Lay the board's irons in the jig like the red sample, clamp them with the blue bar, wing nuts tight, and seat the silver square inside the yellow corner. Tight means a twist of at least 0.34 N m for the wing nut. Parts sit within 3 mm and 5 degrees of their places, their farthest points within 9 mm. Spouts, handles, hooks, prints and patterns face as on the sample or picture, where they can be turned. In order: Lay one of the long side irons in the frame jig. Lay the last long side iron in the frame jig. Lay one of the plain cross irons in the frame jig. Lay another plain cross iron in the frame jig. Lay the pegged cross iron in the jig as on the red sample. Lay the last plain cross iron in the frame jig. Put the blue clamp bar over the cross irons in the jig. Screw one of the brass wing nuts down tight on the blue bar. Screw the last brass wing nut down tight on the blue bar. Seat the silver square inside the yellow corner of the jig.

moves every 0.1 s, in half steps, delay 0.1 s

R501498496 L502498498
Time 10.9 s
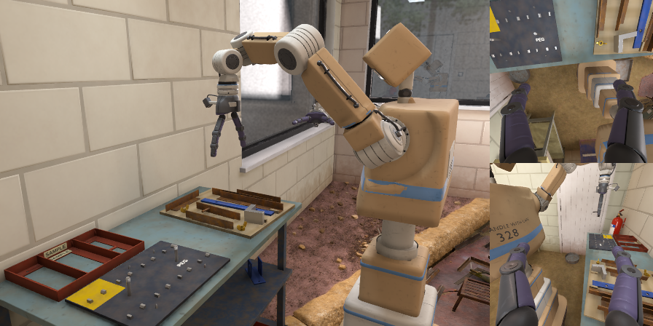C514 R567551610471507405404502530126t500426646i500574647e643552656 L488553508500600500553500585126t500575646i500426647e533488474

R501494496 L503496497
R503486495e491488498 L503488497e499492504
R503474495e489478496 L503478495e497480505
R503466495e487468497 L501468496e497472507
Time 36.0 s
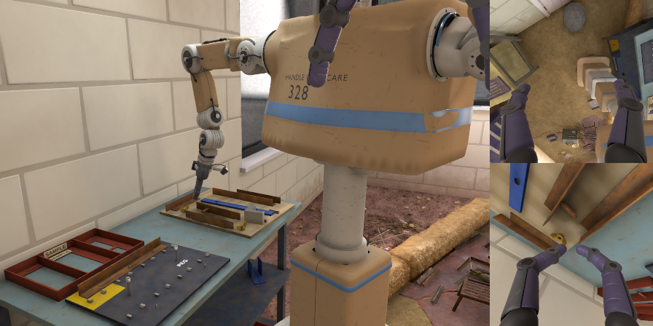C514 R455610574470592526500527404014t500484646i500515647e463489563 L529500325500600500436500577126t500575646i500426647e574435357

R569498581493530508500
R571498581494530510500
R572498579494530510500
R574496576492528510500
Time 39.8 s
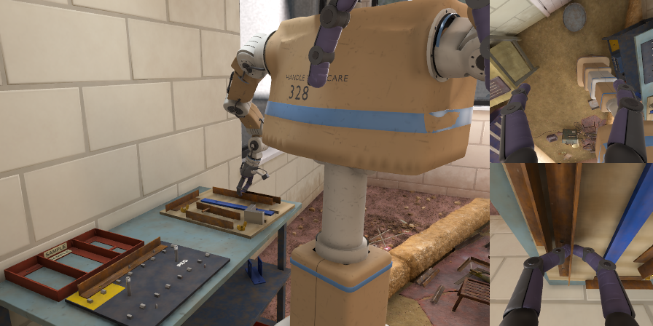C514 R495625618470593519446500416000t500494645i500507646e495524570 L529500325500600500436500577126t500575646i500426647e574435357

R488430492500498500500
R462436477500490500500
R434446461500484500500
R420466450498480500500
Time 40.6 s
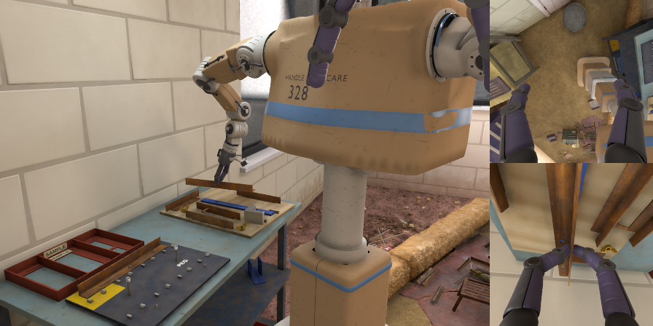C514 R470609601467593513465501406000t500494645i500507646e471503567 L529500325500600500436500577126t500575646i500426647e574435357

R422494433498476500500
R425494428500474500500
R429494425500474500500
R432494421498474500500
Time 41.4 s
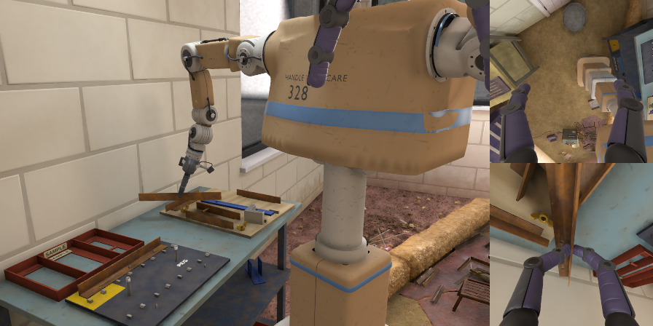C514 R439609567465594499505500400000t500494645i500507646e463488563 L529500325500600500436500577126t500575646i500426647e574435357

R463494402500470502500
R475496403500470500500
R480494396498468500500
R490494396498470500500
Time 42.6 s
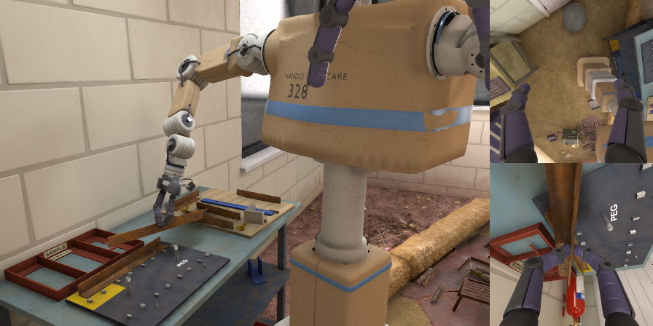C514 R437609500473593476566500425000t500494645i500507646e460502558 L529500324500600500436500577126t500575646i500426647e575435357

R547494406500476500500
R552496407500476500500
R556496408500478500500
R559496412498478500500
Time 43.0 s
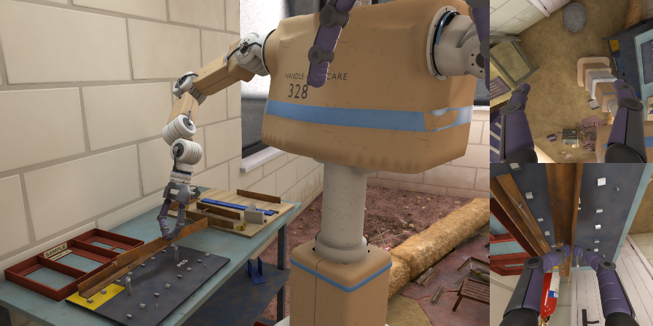C514 R447609479478593472578500438000t500494645i500507646e457515551 L529500324500600500436500577126t500575646i500426647e575435357

R561502413498478500500e490562433
R559516424500482500500e492560432
R551530434500484500500
R534542460500490500500
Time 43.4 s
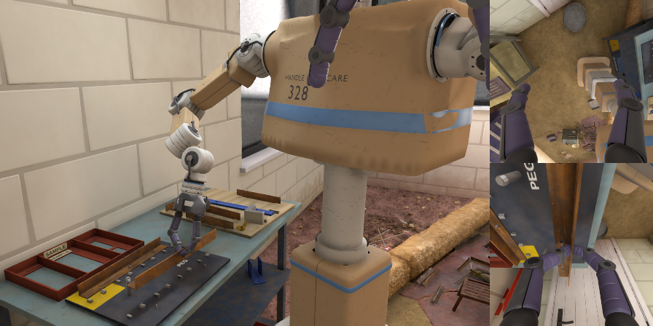C514 R460612461482593469587500451000t500494645i500507646e456528538 L529500324500600500436500577126t500575646i500426647e574435357

R515548486500496500500
R506538499
R503524503
R501508504
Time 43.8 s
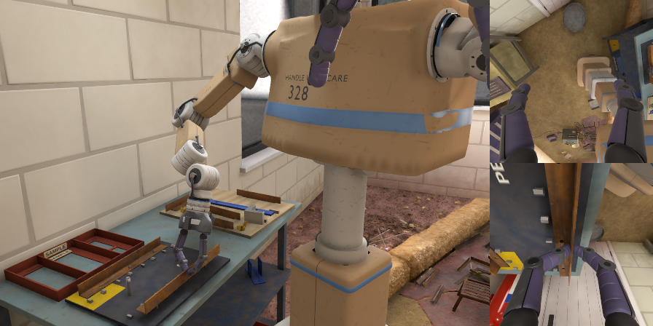C514 R463621457484593468588500453000t500494645i500507646e459535533 L529500324500600500436500577126t500575646i500426647e574435357

hold
hold
hold
hold
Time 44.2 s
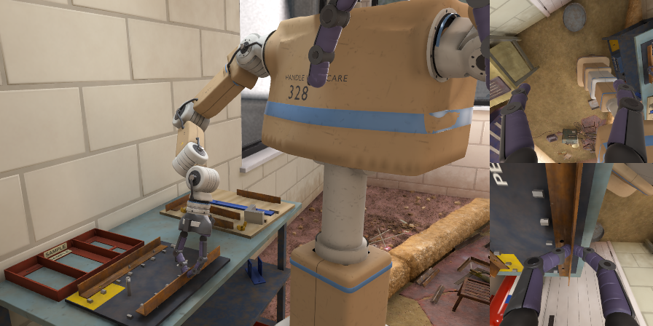C514 R463622458484593468588500453000t500494645i500507646e459536533 L529500324500600500436500577126t500575646i500426647e574435357

hold
R502498502
hold
hold
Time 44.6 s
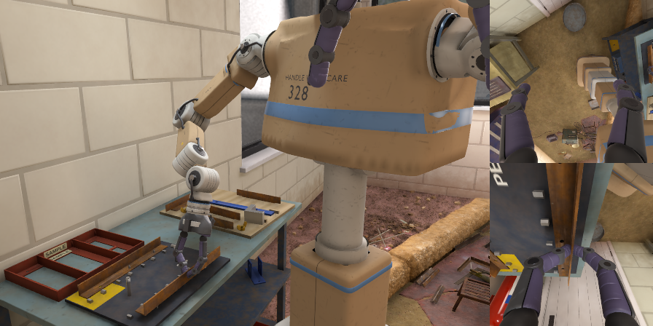C514 R463622458484593468588500453000t500494645i500507646e459536533 L529500324500600500436500577126t500575646i500426647e574435357

hold
R502500502500498498500
R503506503498496498500
R501508504498498498500
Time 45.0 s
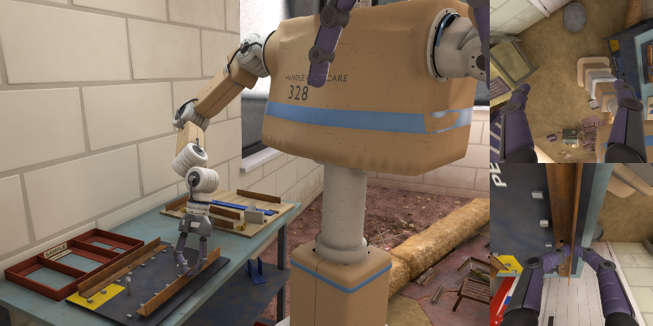C514 R463623458485593468589499454000t500494645i500507646e459536533 L529500324500600500436500577126t500575646i500426647e574435357

R502510502
R502510500
R502508500
R502504502
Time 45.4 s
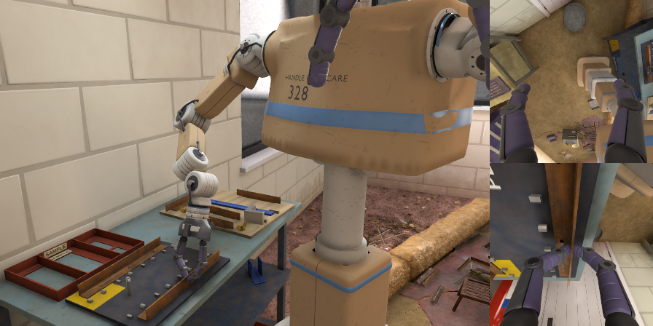C514 R463626458485593467589498455000t500494645i500507646e460537533 L529500324500600500436500577126t500575646i500426647e574435357

R502502502
R504500501
R504500501
hold
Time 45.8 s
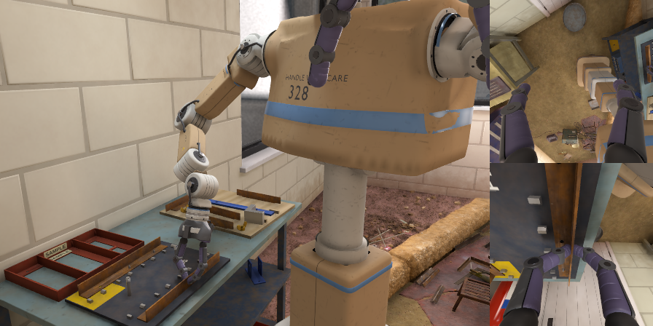C514 R463627458485593467589498454000t500494645i500507646e460537533 L529500324500600500436500577126t500575646i500426647e574435357

hold
Rt500515492i500477487
Rt500499500i500499500
R502498500t500498500i500502500
Rt500496500i500504500
R502496502t500494500i500506500
R502492502t500493500i500507500
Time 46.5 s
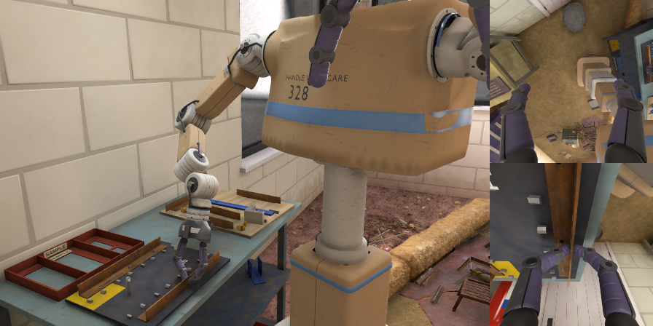C514 R463627458485593467589498455002t500491645i500509646e460537533 L529500324500600500436500577126t500575646i500426647e574435357

R502480502t500496501i500504501
R500464502
R497446507
R492434518500504500500
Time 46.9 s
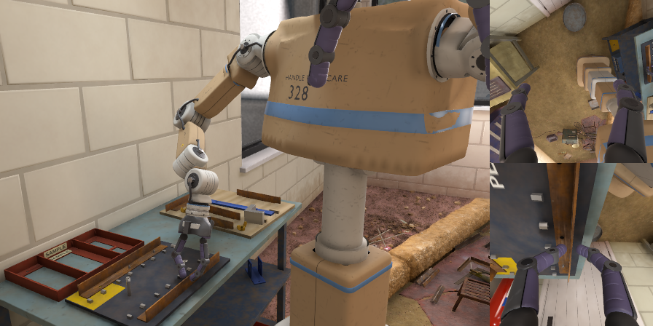C514 R463623458485593467589498454013t500485646i500515647e459535534 L529500324500600500436500577126t500575646i500426647e574435357

R476442548500510500500
R461458576500516500500
R454476592500520502500
R453490596499524504500
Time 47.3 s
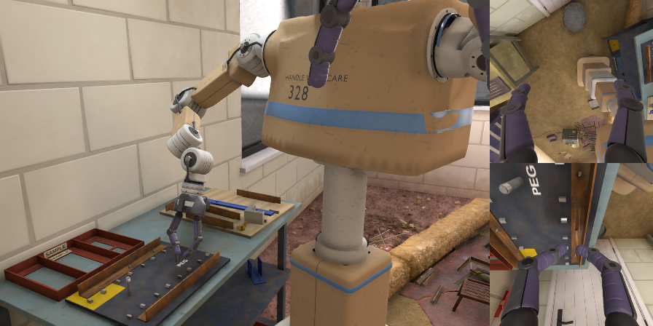C514 R457611468483593468585498448013t500485646i500515647e457525543 L529500324500600500436500577126t500575646i500426647e574435357

R458496599500524508500
R461498603502526510500
R465498604502526510500
R467498603504528509500
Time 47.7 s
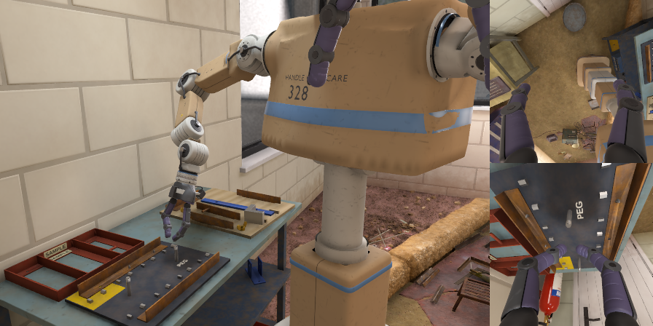C514 R447610489473592472575502433013t500485646i500515647e460511555 L529500325500600500436500577126t500575646i500426647e574435357

R474498606506528509500
R480496605506528509500
R486496605506530507500
R492498606507532505500
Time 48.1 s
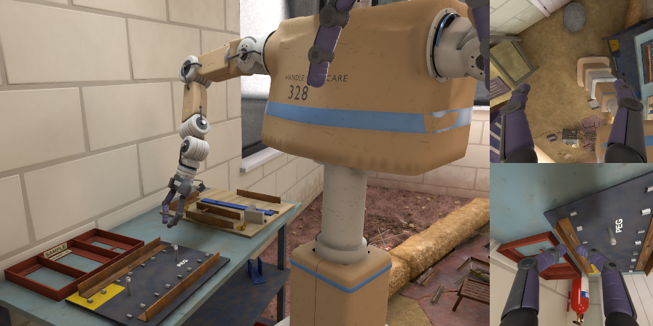C514 R440610512463591482559509420013t500485646i500515647e462500560 L529500325500600500436500577126t500575646i500426647e574435357

R500498604509532504500
R506498605507532503500
R515498607507532503500
R523498608506532501500
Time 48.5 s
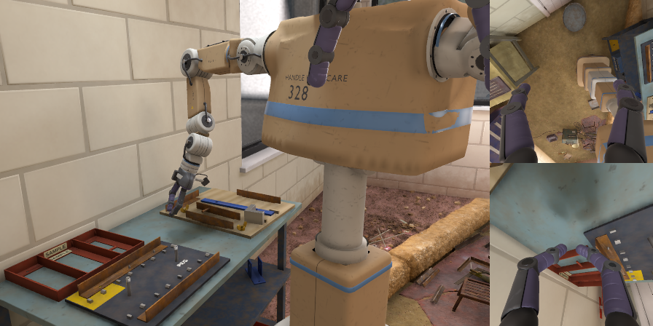C514 R438610536458591497538514408013t500485646i500515647e462494562 L529500325500600500436500577126t500575646i500426647e574435357

R532498602504532501500
R540496600504532501500
R549496596504532499500
R556498590502530500500
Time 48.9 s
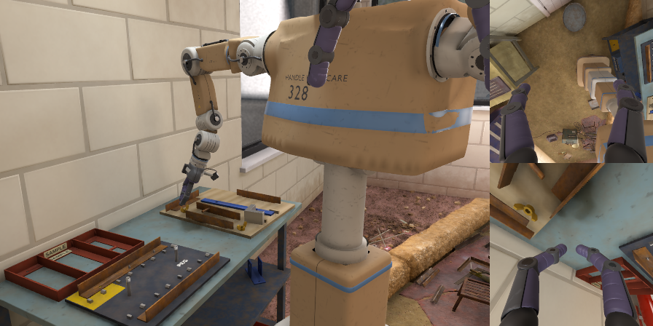C514 R444610560458590510514518403013t500485646i500515647e463491563 L529500325500600500436500577126t500575646i500426647e574435357

R564498589502530502500
R569496583502530502500
R576496580500530500500
R580498575500528500500
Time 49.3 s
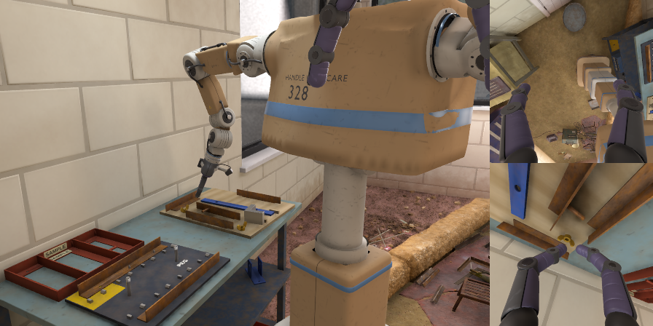C514 R457610580462590521491519402013t500485646i500515647e465494564 L529500325500600500436500577126t500575646i500426647e574435357

R583498570498526502500
R588498569498524502500
R592498564497524503500
R595498559495524503500
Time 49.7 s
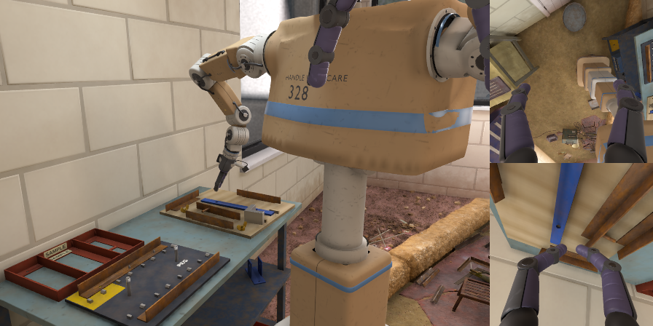C514 R475610596466590526472517406013t500485646i500515647e470501567 L529500325500600500436500577126t500575646i500426647e574435357

R596496555492522502500e548546514
R597496553492522502500
R594502547488520503500
R592506546486516503500
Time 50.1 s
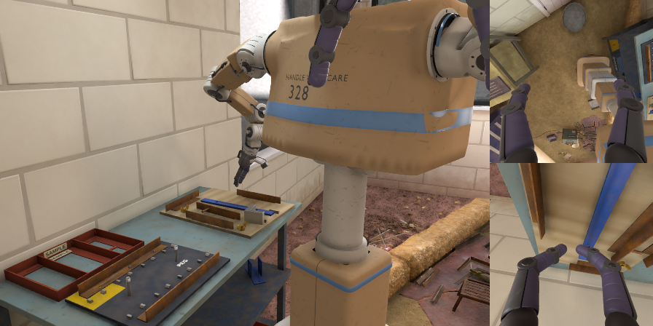C514 R495610609470592527456511411013t500485646i500515647e481511570 L529500325500600500436500577126t500575646i500426647e574435357

R575514535487512505500
R554520525491510504500
R534520513494506501500
R513516505498502500500
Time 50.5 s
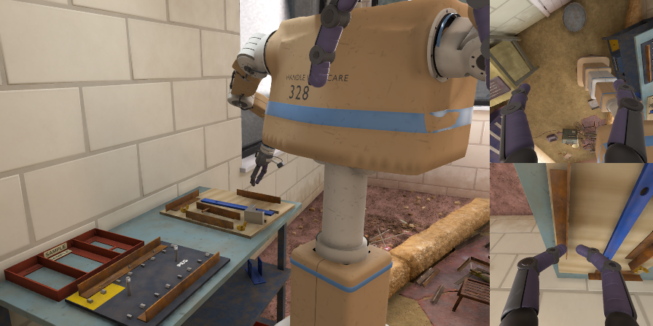C514 R511614617470593520447501415013t500485646i500515647e500519573 L529500325500600500436500577126t500575646i500426647e574435357

R504510501
hold
R502498500
hold
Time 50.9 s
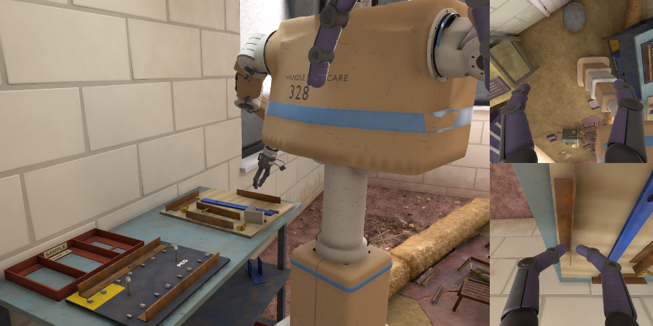C514 R513617617470594519446500416013t500485646i500515647e504520573 L529500325500600500436500577126t500575646i500426647e573435357

R502500500
R502514500
R502528500
R502534500
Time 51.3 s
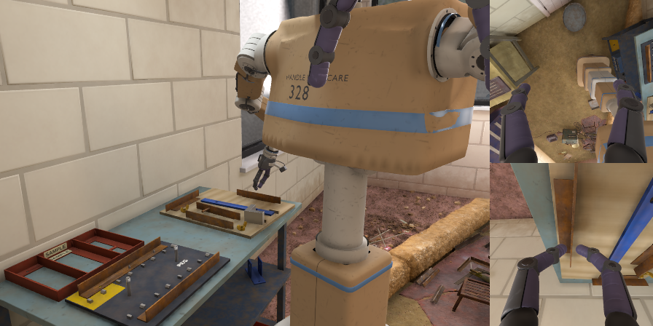C514 R513619618470594519446500416013t500485646i500515647e504521572 L529500325500600500436500577126t500575646i500426647e574435357

R502534500t500505500i500494499
R502526500
R502516500t500505500i500494500
R502508500t500505500i500495500
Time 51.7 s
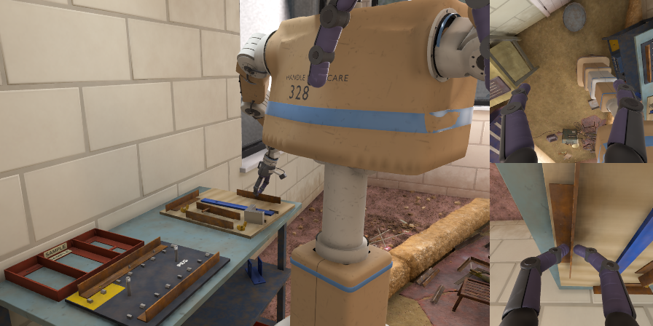C514 R513626617470594519446500416004t500489646i500510646e510525570 L529500325500600500436500577126t500575646i500426647e573435357

Rt500505500i500495500
R504500499t500501499i500498499
Rt500512494i500482491
Rt500523486i500467478
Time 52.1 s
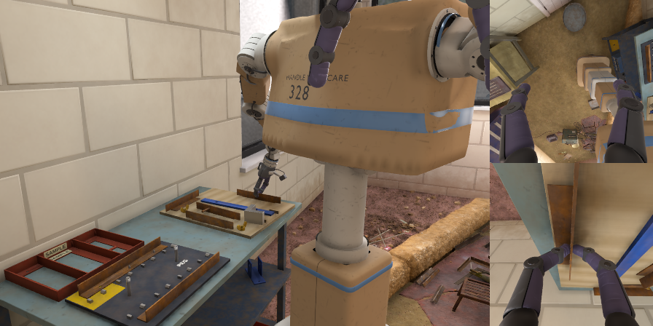C514 R513627618470593519446500416000t500491646i500508647e511526570 L529500325500600500436500577126t500575646i500426647e573435357

Rt500530480i500459468
hold
hold
R502496498
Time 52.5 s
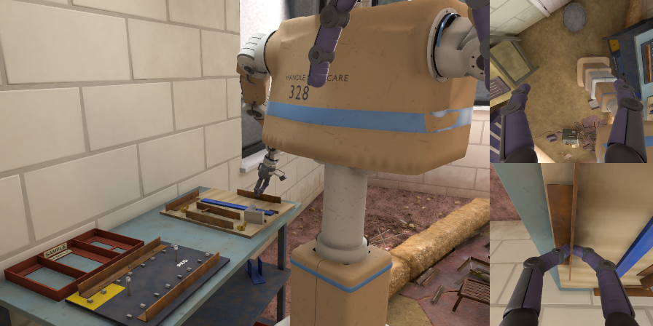C514 R513627618470594519446500416000t500494645i500506646e511526570 L529500325500600500436500577126t500575646i500426647e573435357

hold
R502496498
hold
hold
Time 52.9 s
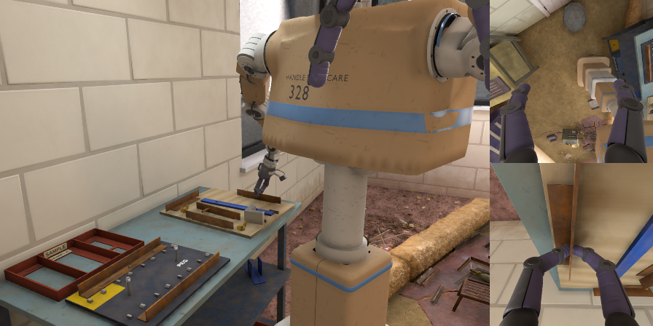C514 R513627617470594519446500416000t500494645i500506646e510526570 L529500325500600500436500577126t500575646i500426647e573435357

R502480500
R500460500
R496440499
R484428493e441464513
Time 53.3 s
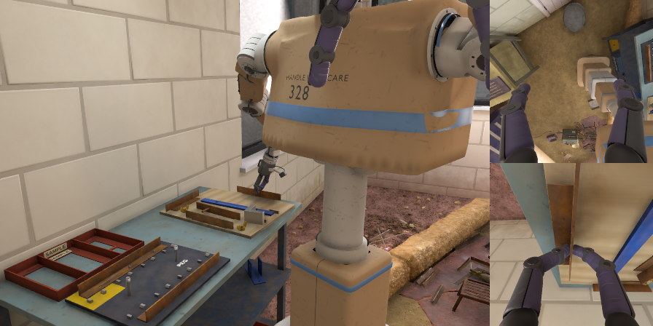C514 R513622617470593520446500416000t500494645i500506646e507524571 L529500325500600500436500577126t500575646i500426647e574435357

R453434483
R421446474
R403468466498498500500
R395484461
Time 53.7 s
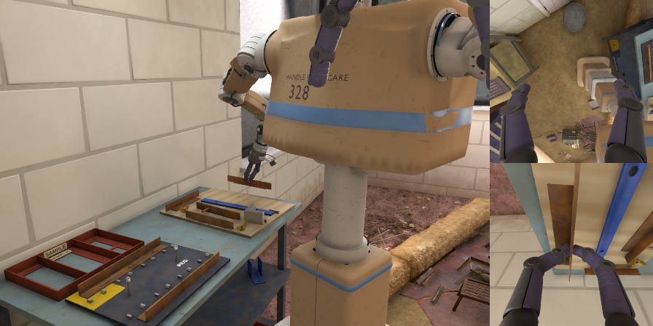C514 R500610613470593520446501416000t500494645i500506646e490515572 L529500325500600500436500577126t500575646i500426647e574435357

R399492458
R401494456
R404496455500498500500
R401496450
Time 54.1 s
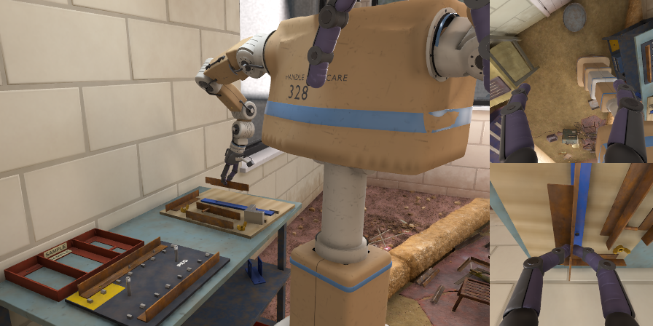C514 R477609604470593519447500415000t500494645i500506646e473504568 L529500325500600500436500577126t500575646i500426647e574435357

R407494446
R408494444500498500500
R407494440
R410494435
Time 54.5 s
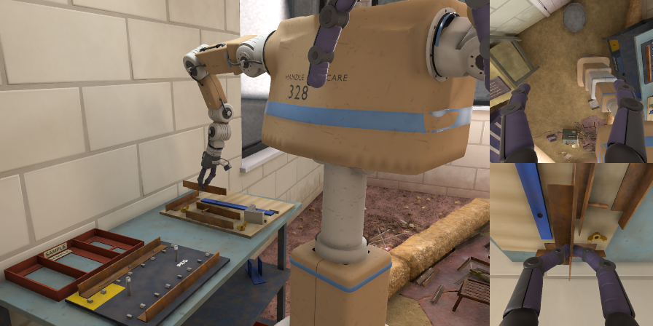C514 R456609592470593519448501415000t500494645i500506646e465492564 L529500325500600500436500577126t500575646i500426647e574435357

R414494431
R419494425500498500500
R424496422
R427494419
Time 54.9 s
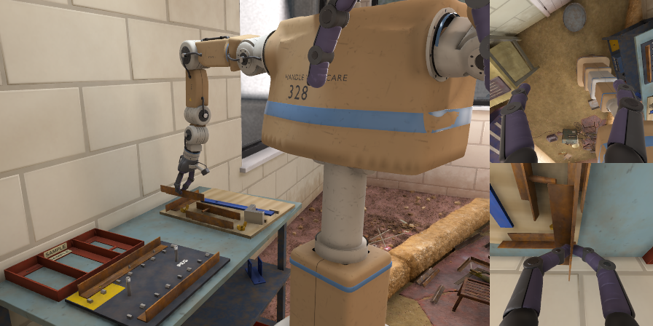C514 R437609576470593519448500414000t500494645i500506646e462487562 L529500325500600500436500577126t500575646i500426647e574435357

R434494414500498500500
R440494413
R443496406
R451496406
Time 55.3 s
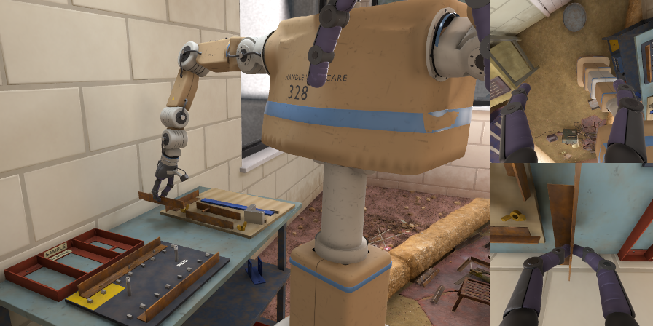C514 R422609557470593518449500414000t500494645i500506646e461490561 L529500325500600500436500577126t500575646i500426647e574435357

R458496401500498500500
R463496395
R471494396500498502500
R477494392e474566446
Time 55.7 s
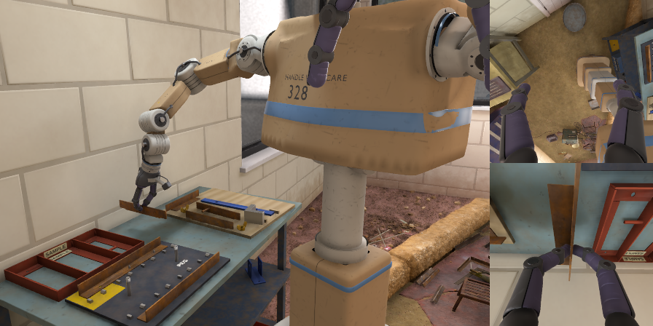C514 R412609534469594518450500413000t500494645i500506646e459504557 L529500324500600500436500577126t500575646i500426647e574435357

R483496393
R488496388500498500500
R495496389
R498494388
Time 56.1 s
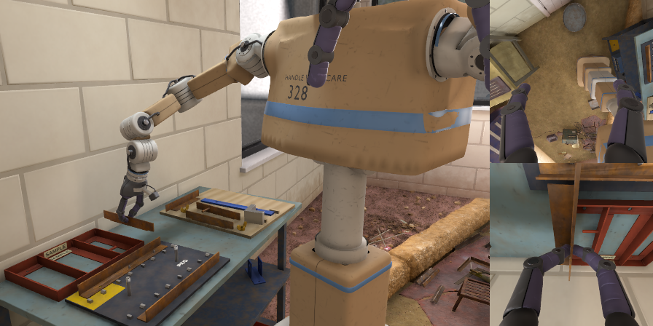C514 R408609510469593517451500413000t500494645i500506646e453517544 L529500324500600500436500577126t500575646i500426647e574435357

R505494389
R511496389500498500500
R515496388
R518496394
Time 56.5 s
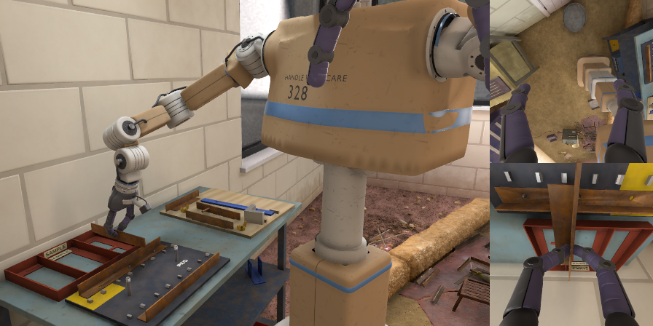C514 R409609486469594517452500412000t500494645i500506646e449527524 L529500324500600500436500577126t500575646i500426647e575435357

R523494389
R526494390500498502500
R528494392
R531496397
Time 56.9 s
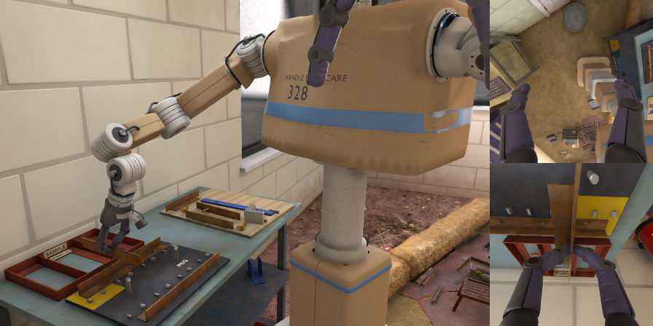C514 R413609462468593517453500412000t500494645i500506646e449530502 L529500324500600500436500577126t500575646i500426647e575435357

R533502399
R532508409
R526520431500498500500
R517530457
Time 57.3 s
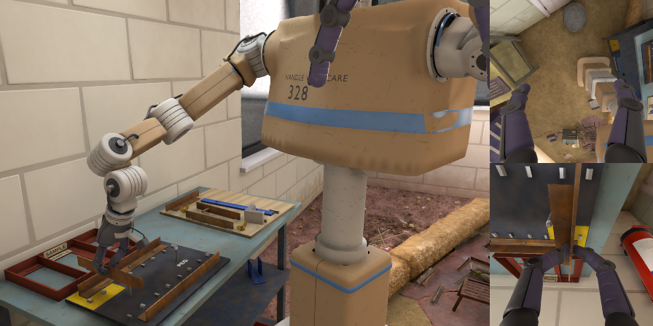C514 R420611440468593517453500412000t500494645i500506646e454530481 L529500324500600500436500577126t500575646i500426647e575435357

R510528479
R505520497
R503510503
hold
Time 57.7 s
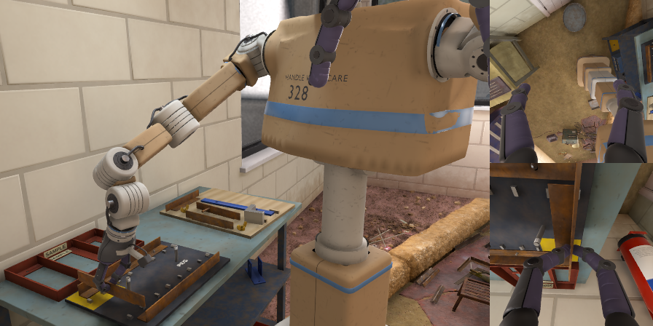C514 R421618436468593517453501412000t500494645i500506646e458530474 L529500324500600500436500577126t500575646i500426647e575435357

hold
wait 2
R503494503
R504494507
hold
